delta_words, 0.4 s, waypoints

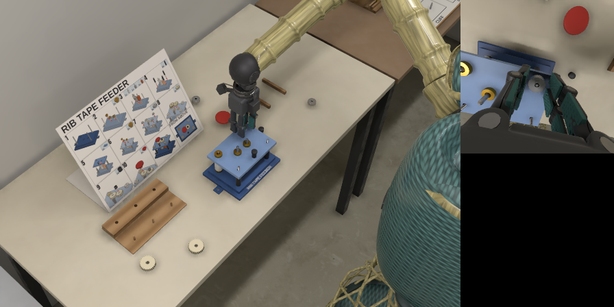R 43 1367 1206, 0 100 0, 67 0 74, 36. Base. Camera 1486, 0 78 63, 100 0 0

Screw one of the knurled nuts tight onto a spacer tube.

R near 1 ccw 37 B500500500
